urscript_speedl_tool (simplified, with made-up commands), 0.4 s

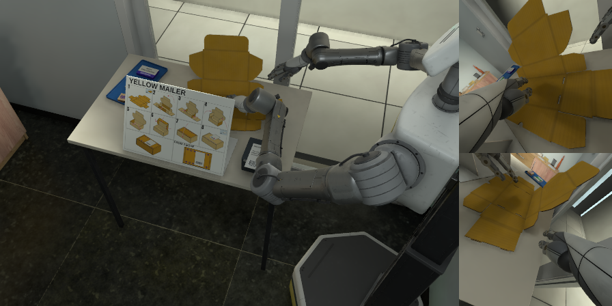R 267 1247 1340, 16 99 -7, -91 17 39, 39, tips 30 105 101, 29 155 105, 5 166 110, -19 156 105. L 37 1248 1147, -4 100 4, 64 5 -77, 40, tips 30 -105 101, 29 -155 105, 5 -166 110, -20 -157 105. Base. Camera 2090, -1 79 61, 100 1 0

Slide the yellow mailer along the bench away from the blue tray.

right: speedl(in_tool([0.000, 0.000, 0.000, 0.00, 0.00, 0.00]), a=5)
right: rq_move(4)
right: set_thumb([-0.050, -0.261, 0.081])
right: set_index([-0.009, -0.092, 0.069])
right: set_middle([0.006, -0.109, 0.057])
right: set_ring([0.015, -0.070, 0.053])
left: speedl(in_tool([0.000, 0.000, 0.000, 0.00, 0.00, 0.00]), a=5)
left: rq_move(156)
left: set_thumb([0.000, 0.000, 0.000])
left: set_index([0.000, 0.000, 0.000])
left: set_middle([0.000, -0.005, -0.005])
left: set_ring([0.000, 0.000, 0.000])
set_base([0.000, 0.000, 0.000])
